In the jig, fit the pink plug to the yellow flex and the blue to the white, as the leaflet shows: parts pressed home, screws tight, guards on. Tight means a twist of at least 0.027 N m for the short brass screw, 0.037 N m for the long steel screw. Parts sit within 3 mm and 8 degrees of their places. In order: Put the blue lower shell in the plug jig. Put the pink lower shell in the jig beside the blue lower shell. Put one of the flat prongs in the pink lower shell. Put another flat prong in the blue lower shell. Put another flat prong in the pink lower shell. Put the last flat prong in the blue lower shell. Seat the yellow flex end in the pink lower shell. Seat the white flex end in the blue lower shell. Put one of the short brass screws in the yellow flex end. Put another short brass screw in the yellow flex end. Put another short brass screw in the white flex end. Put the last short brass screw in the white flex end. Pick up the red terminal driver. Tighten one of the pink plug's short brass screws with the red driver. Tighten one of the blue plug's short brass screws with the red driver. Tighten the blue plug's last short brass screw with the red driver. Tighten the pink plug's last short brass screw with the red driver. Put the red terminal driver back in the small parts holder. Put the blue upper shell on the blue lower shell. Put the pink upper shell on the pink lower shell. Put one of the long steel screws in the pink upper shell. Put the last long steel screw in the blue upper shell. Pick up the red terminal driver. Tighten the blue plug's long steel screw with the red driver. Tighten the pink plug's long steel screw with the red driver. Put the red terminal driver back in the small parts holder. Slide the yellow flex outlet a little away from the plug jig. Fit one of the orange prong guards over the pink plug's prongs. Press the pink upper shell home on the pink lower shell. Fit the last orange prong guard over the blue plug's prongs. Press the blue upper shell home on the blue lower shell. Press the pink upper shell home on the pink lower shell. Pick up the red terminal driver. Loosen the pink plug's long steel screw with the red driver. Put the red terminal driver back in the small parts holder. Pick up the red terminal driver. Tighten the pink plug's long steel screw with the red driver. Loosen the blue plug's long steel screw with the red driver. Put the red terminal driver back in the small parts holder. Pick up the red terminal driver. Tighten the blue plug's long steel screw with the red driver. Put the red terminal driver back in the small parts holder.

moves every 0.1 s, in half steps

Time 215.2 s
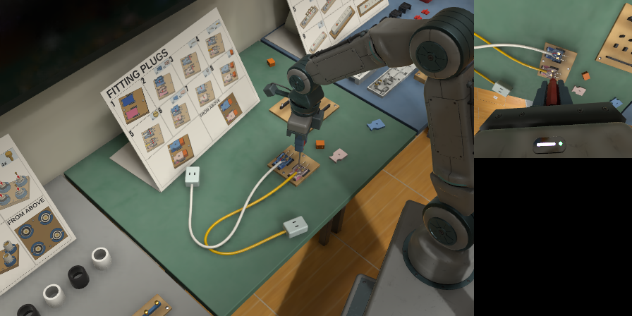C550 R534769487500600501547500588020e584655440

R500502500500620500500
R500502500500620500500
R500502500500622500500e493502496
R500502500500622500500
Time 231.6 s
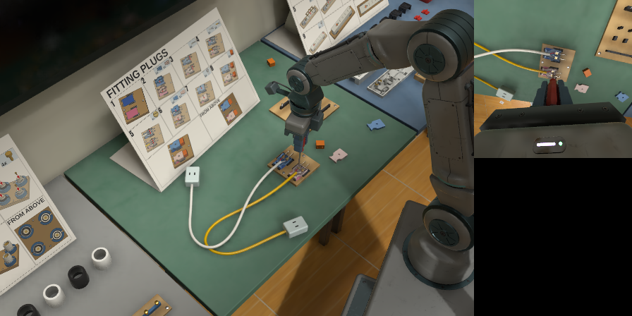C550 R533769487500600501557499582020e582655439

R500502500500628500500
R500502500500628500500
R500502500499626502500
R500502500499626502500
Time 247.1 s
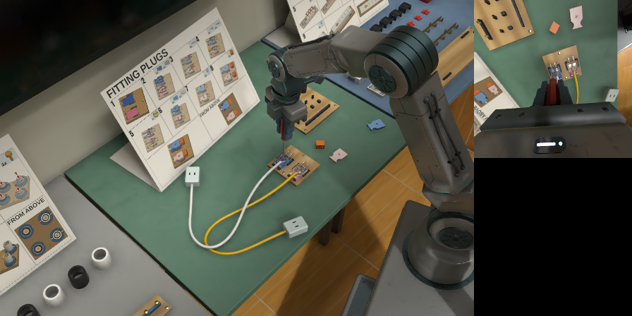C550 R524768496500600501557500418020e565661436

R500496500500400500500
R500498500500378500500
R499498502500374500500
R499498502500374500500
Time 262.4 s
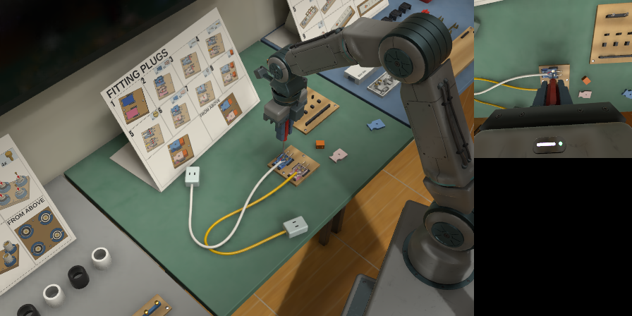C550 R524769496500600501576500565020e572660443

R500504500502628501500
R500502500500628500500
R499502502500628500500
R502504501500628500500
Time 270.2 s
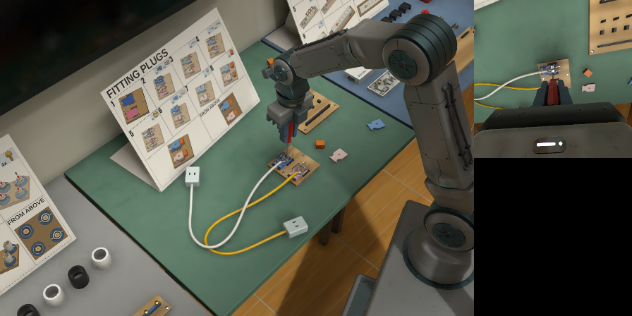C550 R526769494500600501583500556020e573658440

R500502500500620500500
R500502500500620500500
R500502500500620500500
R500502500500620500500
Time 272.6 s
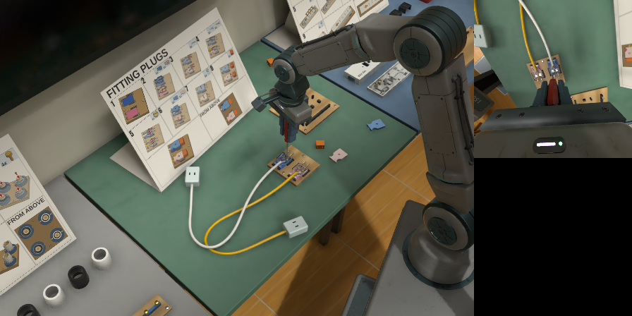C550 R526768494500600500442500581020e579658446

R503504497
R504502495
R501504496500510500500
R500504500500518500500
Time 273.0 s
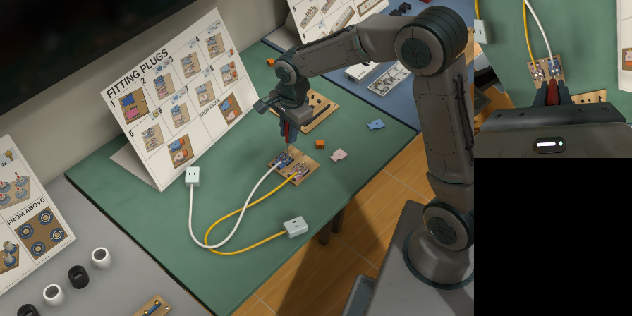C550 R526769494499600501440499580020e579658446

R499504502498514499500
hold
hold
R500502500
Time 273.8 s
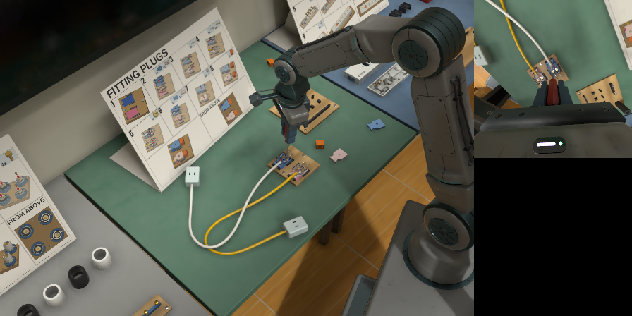C550 R526769494499600501477499597020e578658445

R500502500500626500500
R500502500500628500500
R500502500500628500500
R500502500498628499500
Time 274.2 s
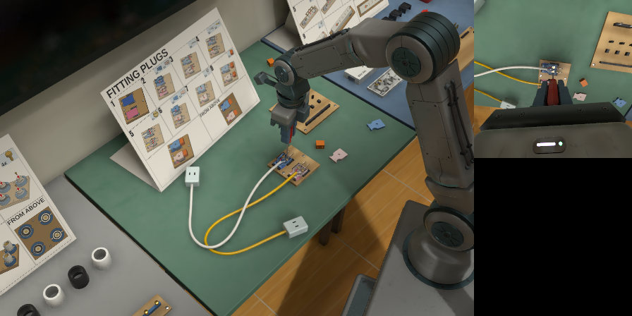C550 R526769494499600501552499585020e574658441

R500502500498628499500
R500502500500628500500
R500502500500628500500
R502502501500628500500
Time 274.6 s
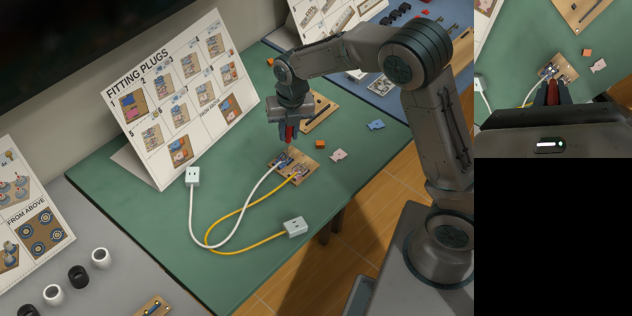C550 R526769494500600501600500501020e571659438

R500502500500628500500e473508479
R500502500500626500500
R500502500500616500500
R500498500500568500500
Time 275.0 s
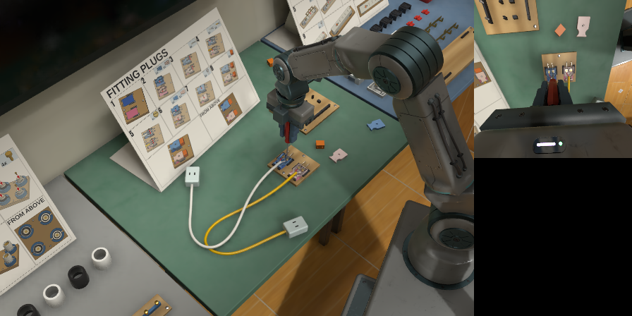C550 R526769494500600501565501424020e566660434

R500494500500508500500
R500492500500444500500
R500494500500400500500
R500498500500378500500
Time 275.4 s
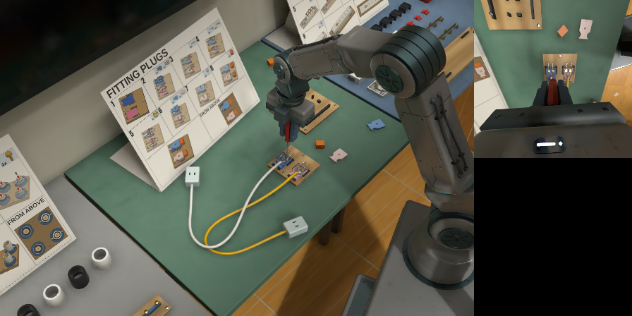C550 R526768494500600501576501436020e568659434

R500500500500374500500
R502500501500374500500
R500500500498374499500
R500500500498374499500
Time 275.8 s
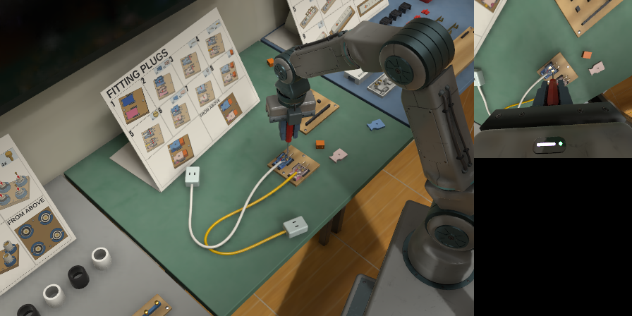C550 R526768494500600501598500519020e572658438

R499500502500374500500
R500500500500374500500
R500500500500374500500
R500500500500374500500
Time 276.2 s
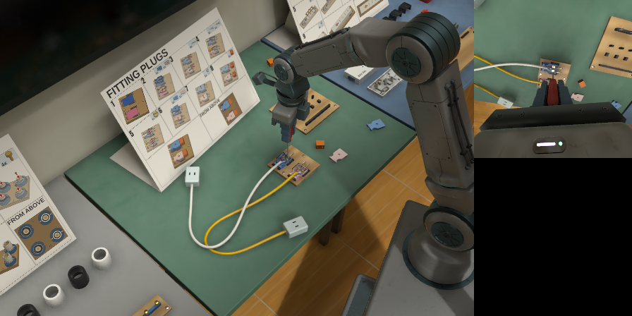C550 R526768494500600501536500593020e575658442

R500500500500374500500
R498500499500374500500
R498502499500382500500
R500504500500422500500
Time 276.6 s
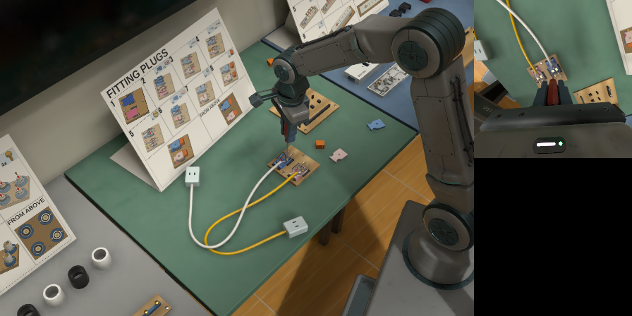C550 R526768494500600500451499587020e578658445

R500504500
R501502498
R504502495
R503504497500510500500
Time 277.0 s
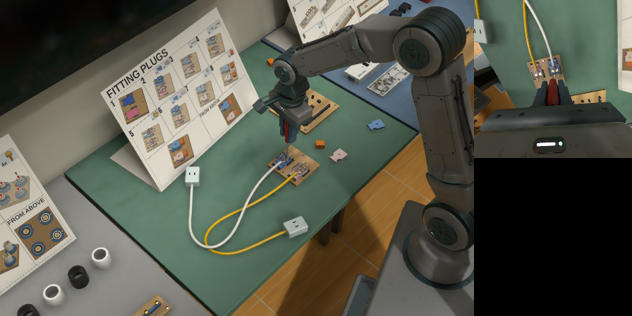C550 R526769494500600501440499580020e579658445

R500504500500518500500
R499504502498514499500
hold
hold
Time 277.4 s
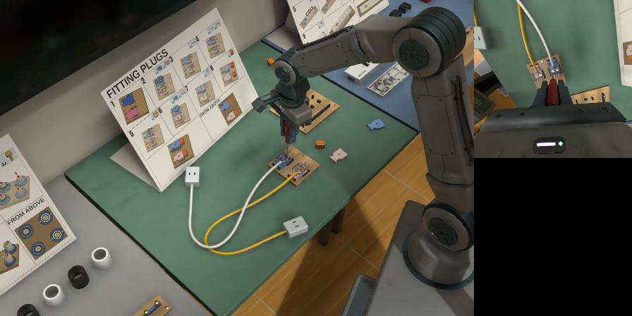C550 R526769494499600501447499585020e578658445

hold
R498502499500550500500
R498504499500600500500
R500504500500626500500
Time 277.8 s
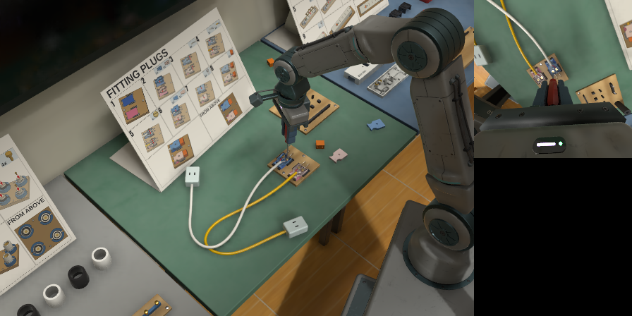C550 R526769494499600501477499597020e577658444

R500504500500628500500
R499504502500628500500
R499504502500628500500
R499504502500628500500
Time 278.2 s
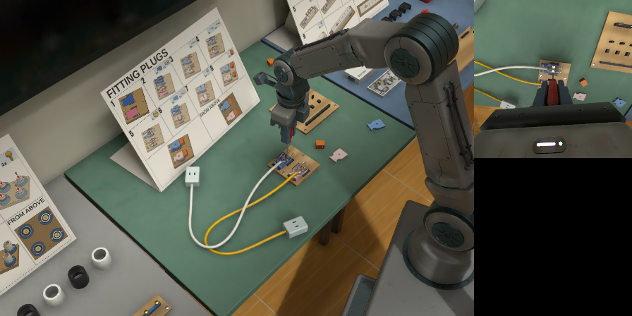C550 R526769494500600501561499579020e574658441

R500504500500628500500
R500504500500628500500
R500504500500628500500
R500504500500628500500
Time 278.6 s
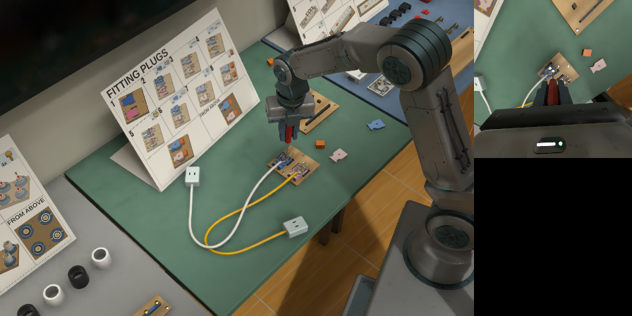C550 R526769494500600501600500501020e570659437

R500504500500628500500
R502504501500628500500
R502502501500618500500
R500498500500570500500
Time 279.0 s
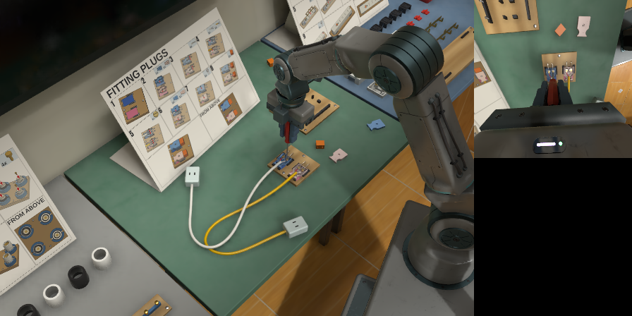C550 R526769494500600501565501424020e566660434

R500494500500508500500
R500494500500444500500
R500496500500400500500
R500498500500378500500
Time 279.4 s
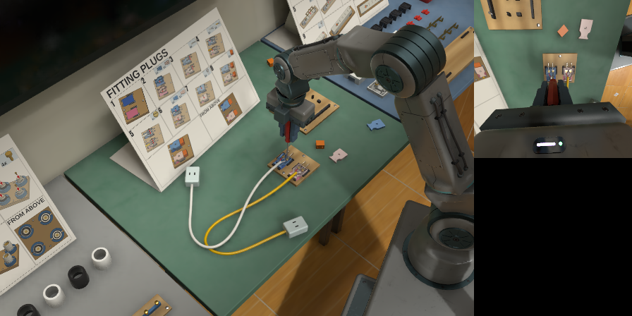C550 R526768494500600501577501436020e568659435

R500498500500374500500
R500498500500374500500
R500500500500374500500
R500500500500374500500
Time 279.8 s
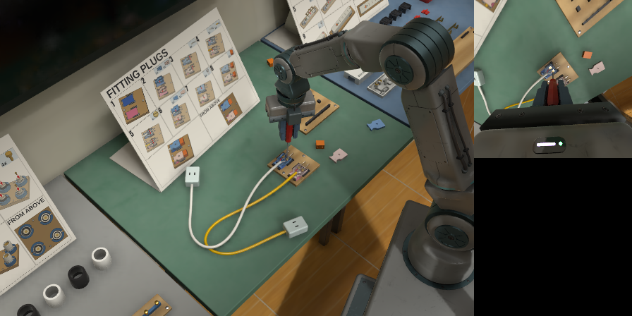C550 R526768494499600501598500519020e572658438

R499500502500374500500
R499500502500374500500
R500500500500374500500
R500500500501374498500
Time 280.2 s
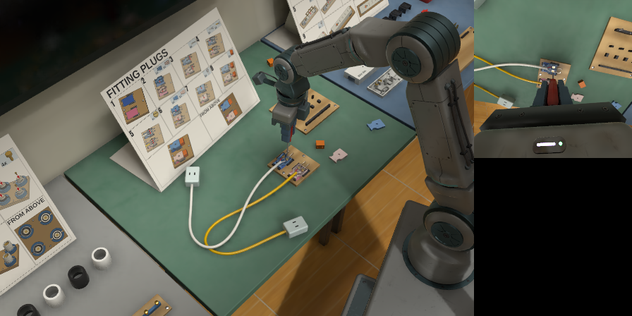C550 R526768494499600501536500593020e575658442

R500500500500374500500
R498502499500374500500
R500502500500382500500
R500504500500424500500
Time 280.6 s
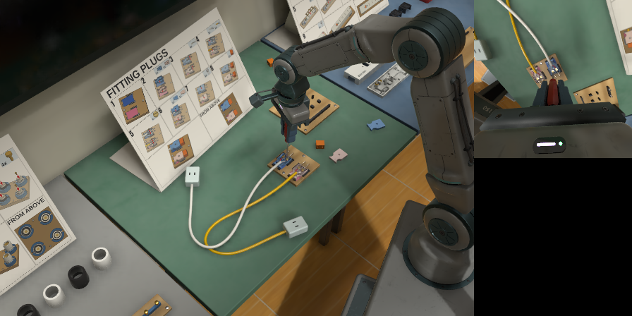C550 R526768494500600501460499592020e578658445

R500504500500470500500
R501504496500494500500
R502502494500500500500
R501504496500510500500
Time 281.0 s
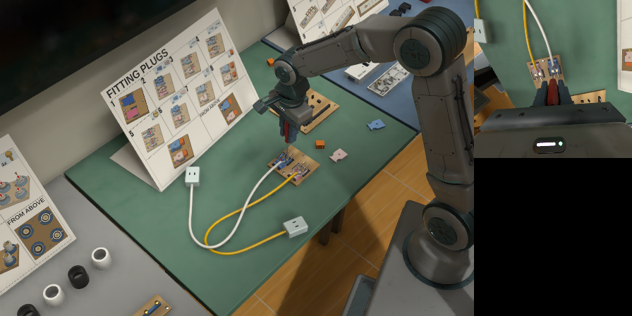C550 R526769494499600501440499580020e579658446

R499504502500518500500
R499504502498514499500
hold
R500504500500502500500
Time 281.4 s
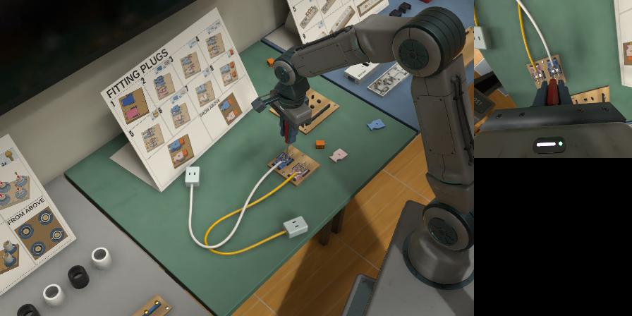C550 R526769494500600500446499584020e578658446

hold
hold
R500504500500550500500
R500504500500600500500
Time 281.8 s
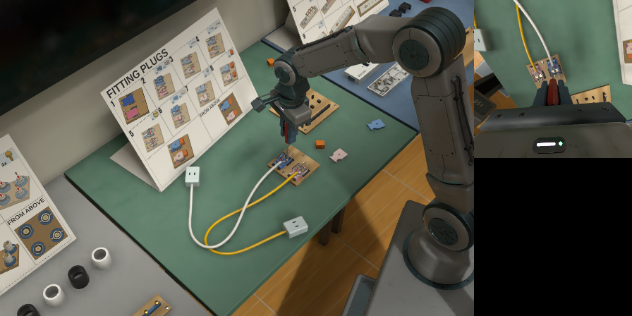C550 R526769494499600501456499590020e578658445

R500504500500626500500
R499504502500628500500e477502480
R499504502500628500500
R500504500500628500500
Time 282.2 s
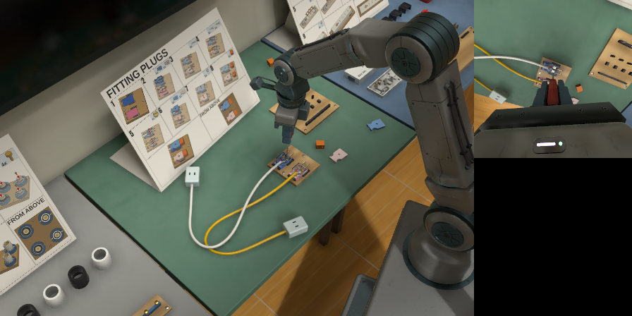C550 R526769494500600501542499591020e574658441

R502504501500628500500
R502504501500628500500
R502504501500630500500
R500504500500630500500
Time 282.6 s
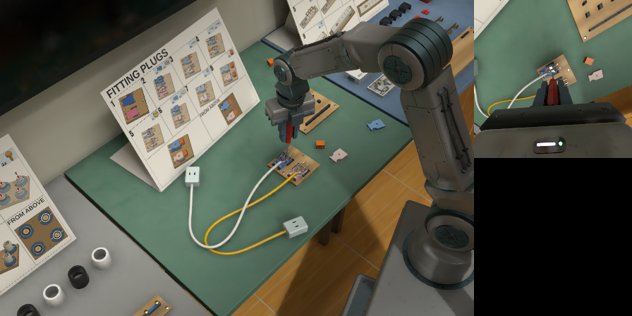C550 R526769494500600501597500523020e571659438

R500504500500628500500
R500504500500628500500
R500504500500628500500
R500502500500618500500
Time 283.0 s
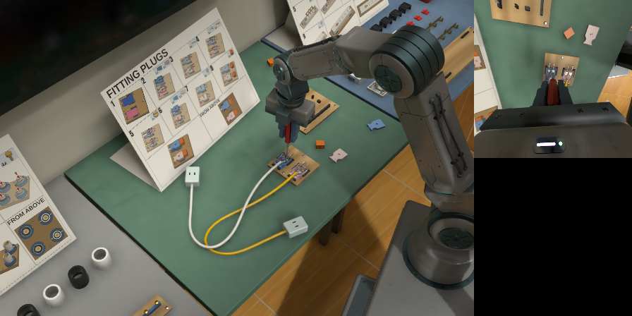C550 R526769494500600501579501439020e566660434

R500498500500568500500
R500494500500508500500
R500494500500444500500
R500496500500400500500
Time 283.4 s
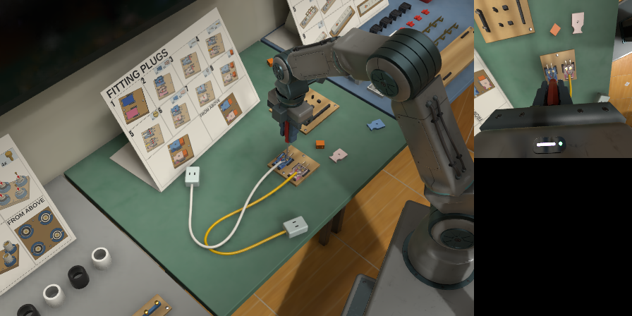C550 R526768494500600501570500429020e566660433

R502498501500378500500
R502498501498374499500
R500498500498374499500
R498500499500374500500
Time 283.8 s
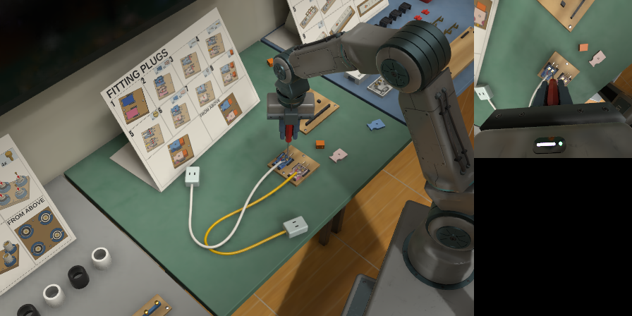C550 R526768494500600501600500508020e571659437

R500500500500374500500
R500500500500374500500
R499500502500374500500
R500500500500374500500
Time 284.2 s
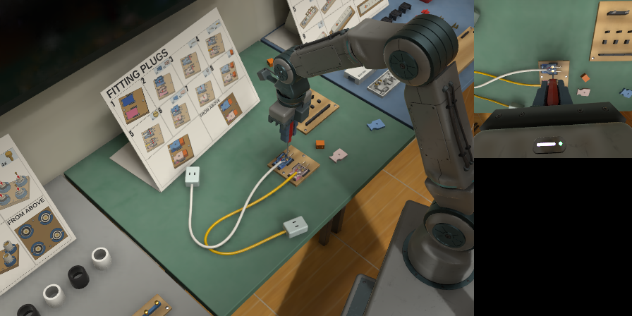C550 R526768494500600501556499583020e574658441

R500500500500374500500
R498500499500374500500
R498500499500374500500
R500502500500382500500
